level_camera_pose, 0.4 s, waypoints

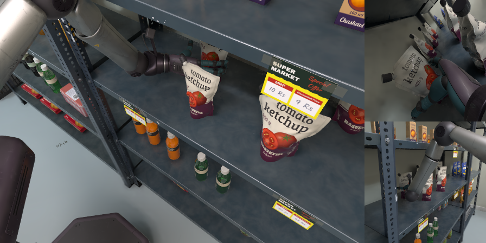R 58 558 692, 72 15 68, 69 1 -73, 96, tips 15 -29 113, 21 122 115, 4 122 116, -13 122 112, -29 118 91. Camera 1583, -4 80 60, 100 5 0
R515640423572515568569501427096t500500500i500500500m500500500r500500500l500500500

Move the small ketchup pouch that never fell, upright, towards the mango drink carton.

Rt500511507i499475511m500478510r500480510l502478515
